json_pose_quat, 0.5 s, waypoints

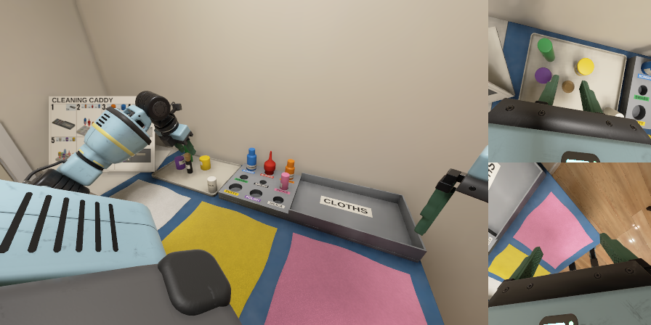R 498 19 203, 0 0 -100, 0 -100 0, 110. L 374 707 100, 42 23 -88, 49 -87 0, 41. Base. Head 55 30. Camera 190 74 407, 50 71 -50, 82 -57 0
{"right": {"position": [0.498, 0.019, 0.203], "rotation": [0.000, -1.000, 0.000, 0.000], "gripper": 0.110}, "left": {"position": [0.374, 0.707, 0.100], "rotation": [0.060, -0.938, -0.245, -0.239], "gripper": 0.041}, "base": [0.000, 0.000, 0.000], "head": [0.961, 0.523]}

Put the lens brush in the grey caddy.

{"left": {"position": [0.375, 0.708, 0.040], "rotation": [0.063, -0.937, -0.245, -0.242]}, "head": [0.960, 0.522]}
